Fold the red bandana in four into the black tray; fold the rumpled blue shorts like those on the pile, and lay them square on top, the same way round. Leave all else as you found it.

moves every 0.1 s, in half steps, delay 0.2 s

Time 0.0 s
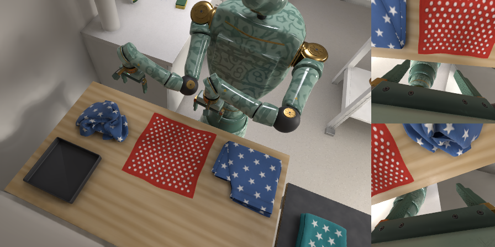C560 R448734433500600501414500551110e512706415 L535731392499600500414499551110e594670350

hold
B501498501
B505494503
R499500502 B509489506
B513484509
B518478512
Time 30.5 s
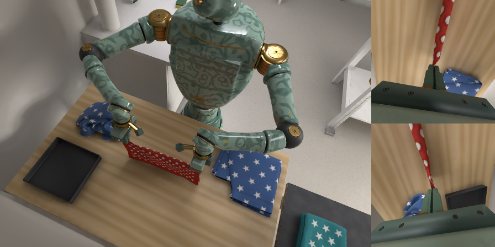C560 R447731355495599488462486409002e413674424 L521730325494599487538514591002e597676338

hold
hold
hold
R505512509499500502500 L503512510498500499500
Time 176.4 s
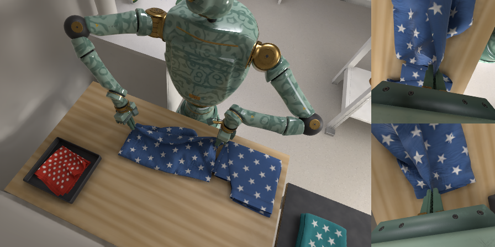C560 R448762390524594476458487410003e403654437 L550756367479597486535521591003e632695362

R509524517501498498500e518492461 L515546542e507514513
R508524516e525492456 L515546542e505526522
R506520515501500498500e528490451 L513538536e505518517
R506516515502500497500e529490454 L512534533e505520519
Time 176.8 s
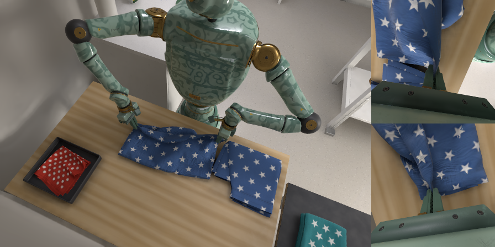C560 R450767393525594476459488410003e407652429 L553766376479597486535521591003e634700366

R506510512e520494468 L509526525e505518519
R503506510501500498500e512498481 L506518518e504510511
Re506500492 L503508510e501506506
hold
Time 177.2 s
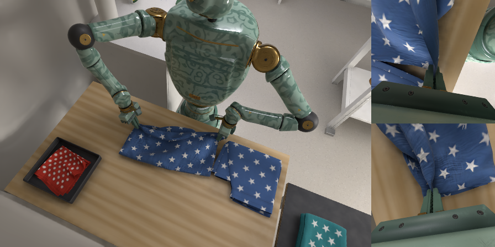C560 R451770395527594477459490410003e412651422 L554771381479597486535521591003e634703370

L502500501
hold
hold
L502500501501500498500
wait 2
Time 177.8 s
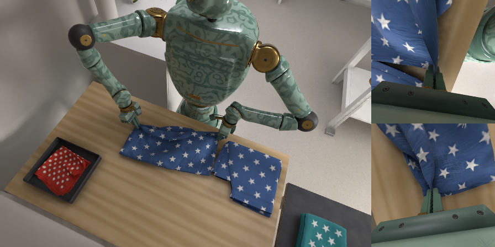C560 R451770395527594477458490410003e412651422 L554771381479597486535521591003e635704370

R496498505
R491498508500498497515 L500502500500500500515
R494500511498500496500 L502502504503500500500
R499500514498500496514 L504500508504500498521
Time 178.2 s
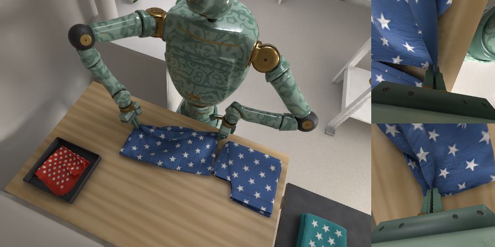C560 R450769396528593477459490409018e411651423 L554771381479597486535521591011e634704370

R505500517 L504498508504500498500
R508498519500500497506 L502496507504500498506
R510500523498500496500e492506514 L500494503507502498500
R510500526498500496500e496500505 L499492502508502496500
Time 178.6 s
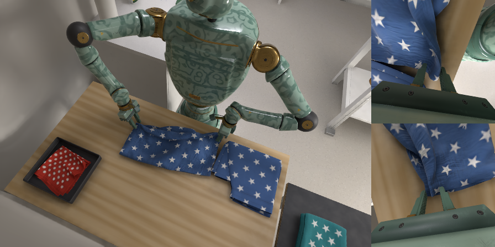C560 R450769399529593476459490409038e408652427 L555771382480597489535518592038e635704370

R510500529498500496500e500500500 L500486500511502496500
R512498527498500496500e500498500 L499478494515502494504
R509490525e499492504 L494462485516502492500
R505482527501500498504e496482512 L489450476516502492500
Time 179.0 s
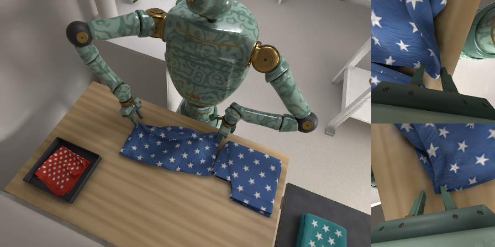C560 R453769405533591475458490410038e408652428 L555768382484599498537508593042e633701367

R497464520502500501500e500462516 L483440461515502494500e491480480
R488450516502500504500e506444515 L478436450514502496500e479460463
R480436509502500507500e515424517 L476434443511502496500e473452453
R475428503502500507500e524410519 L476436437505500497503
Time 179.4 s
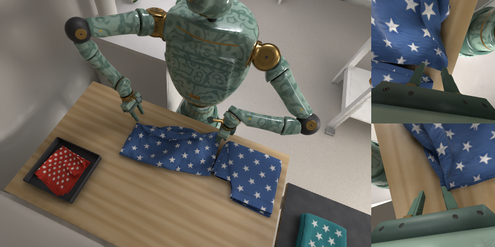C560 R452762410532592475458490410042e408644431 L552756374488599509539496592042e630694360

R471426498504500508500e531410522 L474446439504500498500
R472432496504500508500e533420523 L477458446
R478446495503500505500 L484472459
R484462495503500505500 L490484474
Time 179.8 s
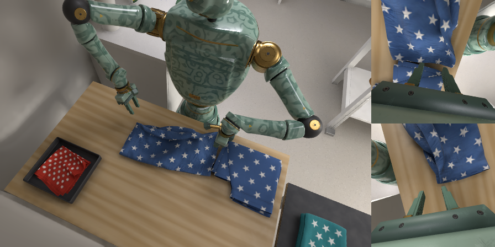C560 R447748410527593477459489410042e414626436 L547745362490599512539493592045e624687353

R492480497 L494494488
hold
hold
hold
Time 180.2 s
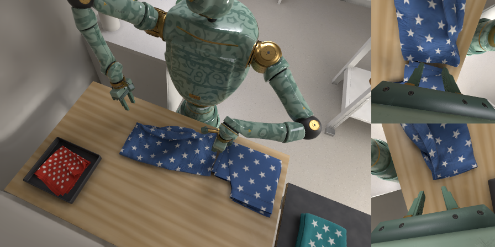C560 R444742409524595479459490409042e417620438 L545742357490599512539492592045e623686352

hold
hold
L502502501
hold
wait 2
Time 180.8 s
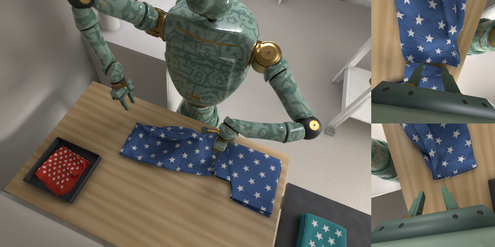C560 R444742409524595479459490409042e417620438 L545742357490599512539493592045e623686352

hold
R494496498497504500500
R482490491493508502500
R471486485490514503500
R459480481485522503500
R447474476481528505500e483498560
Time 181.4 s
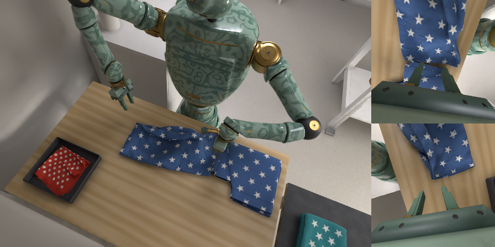C560 R441740407522594474455487412042e416620442 L545742357490599512539493592045e623686352

R437470476478534505500e481500572
R428466479476538504500e481504579
R422464482475544503500e481512585 L500498500
R419466487473548502500e481522592
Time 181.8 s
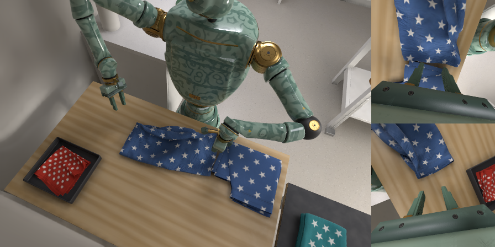C560 R429735402512590457438473427042e412620457 L545742357490599512539493592045e623686352

R421470494473550502500e481536595
R427476499474550497500e481550595
R436488503476550491500e482566590
R448502505480550487500e482580580
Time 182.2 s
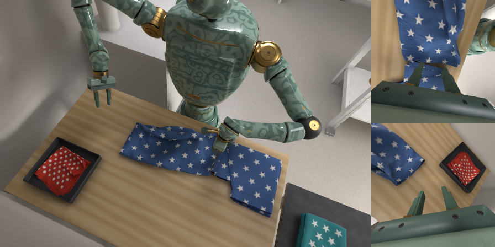C560 R412728400492579440417461460042e408627477 L545742357490599512539493592045e623686352

R462516500484550482500e482594565
R478528493487550474500e483606548
R498540486490548467500e485614526
R521548473497542462500e483612505
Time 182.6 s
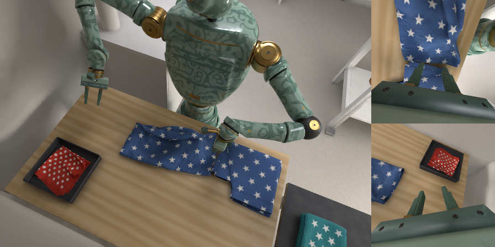C560 R401730400476572435404472504042e404647492 L545742357490599512539493592045e623686352

R545550459502534458500e486612476
R572548447508522458500e486606456
R594540442512510459500e490592436
R611526437515500461500e492576417
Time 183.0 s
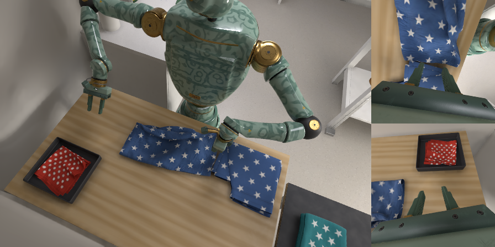C560 R410741391483579442404501529042e401671488 L545742357490599512539493592045e623686352

R621512437519490466500e494558404
R626498444521482473500e499542395
R623486454522476482500e503522390
R616480466523472487500e507504391
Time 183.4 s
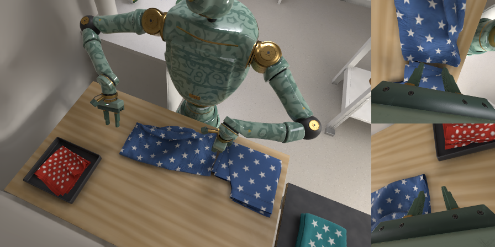C560 R435745378507588453406521526042e400684468 L545742357490599512539493592045e623686352

R604474478521470493500e512490395
R590470487521470499500e516480403
R575470495520470503500e519474411
R560472501518472506500e521466422
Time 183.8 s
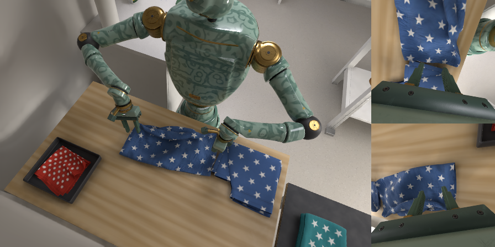C560 R456741373519593469404524511042e402683445 L545742357490599512539493592045e623686352

R548476504515476510500e521462432
R536476506514480511500e520464442
R525480507513482510500e518468455
R518484506509486507500e513472467
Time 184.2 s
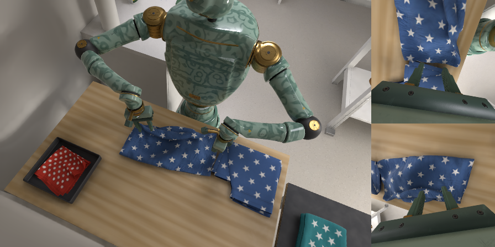C560 R468735373518597485402518494042e407675430 L545742357490599512539493592045e623686352

R512488504505490507500
R508494503
R503496502502498501500
hold
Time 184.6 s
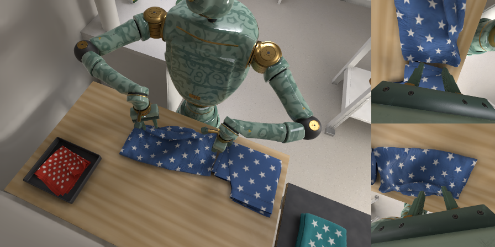C560 R472732374513599492402512486042e409671424 L545742357490599512539493592045e623686352

hold
R506506499 L487502494498508499500
R511512496 L471506485498518499500
R513518493 L456508475498526499500
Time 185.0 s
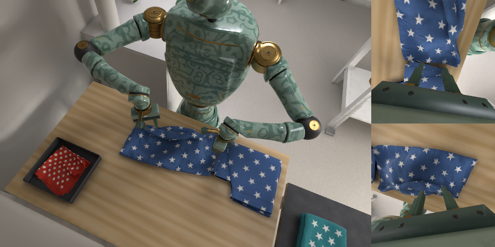C560 R472732374513599493402512486042e409671424 L545742357490599512540493592045e621687351

R517522491500500500503 L445510469498532496500
R522524492 L439512467498536496500
R522522492 L439512467497536498500
R520522491 L439510467497536498500
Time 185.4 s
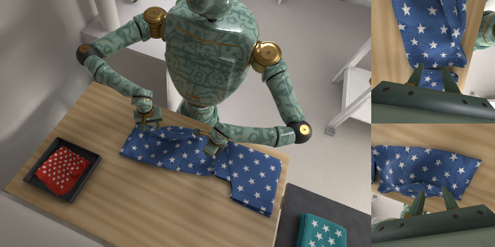C560 R475736372513599493402512486045e412674420 L534744352495599513558492581045e607689347

R520522491 L439510467497536498500
R519524492 L439510467497534498500
R522524492 L440510466497534498500
R522522492 L440510466497536498500
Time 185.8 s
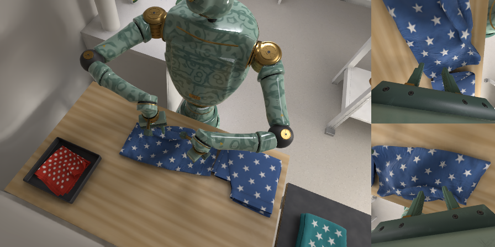C560 R480741370513599493402512486045e416678416 L521747344501599512577491563045e590691345

R522522492 L440510466497536498500
R521522493 L440510466497536498500
R519522492 L440510466497534498500
R519520492 L445510469496532499500
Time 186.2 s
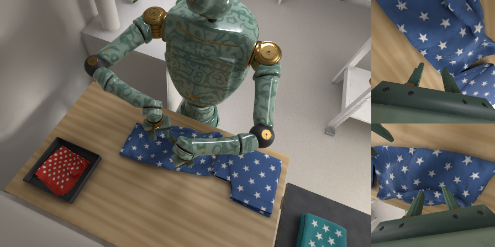C560 R485747368513599494402512486045e420681413 L508749337507599510591489540045e573692346

R516518492 L453508473496528499500
R512512494 L466506478496520499500
R510508497 L476504486498514499500
L488502493
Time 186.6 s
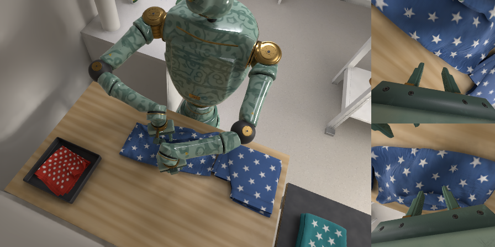C560 R488751366513599493402512486045e423684411 L497751331511599507598488519045e558692351

L497500498497502500500
hold
hold
B500500499
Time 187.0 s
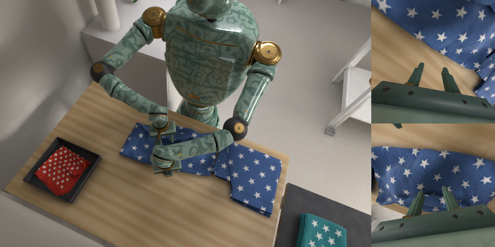C560 R489752366513599493402512486045e423684410 L494752329512599505598487514045e556692352

B500500492
B501501480
B502501466
B503502453
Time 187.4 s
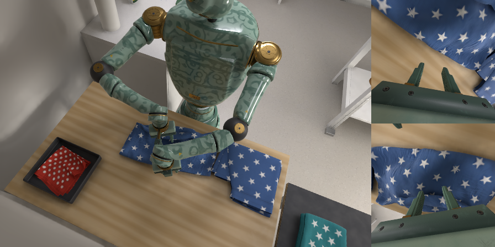C560 R488752367513599493402512487045e422684413 L492752330512599505598488513045e553692351

B504502442
B505503433
B505503429
B504502427
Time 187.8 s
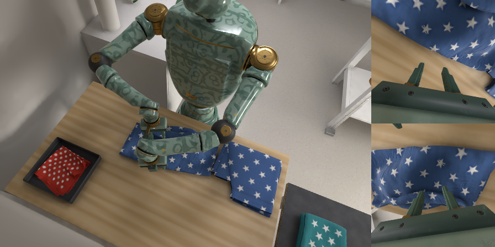C560 R473752375512599491401512505045e417684431 L471752338513599503599488495045e535692348

B504502429
B504502434
B504502441
B503502450
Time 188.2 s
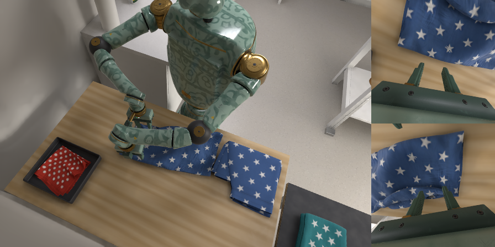C560 R459752387510599489404513524045e415684455 L450752351513599500596487476045e513692348

B502502463
B501501477
hold
hold
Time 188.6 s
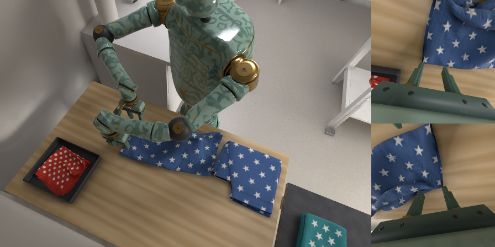C560 R451752397508599487408513537045e416684469 L437752362513599498592487463045e501692351

B500500500
R500510500 L500508500
R499520502 L499520502
R499532502503498500500 L497532500
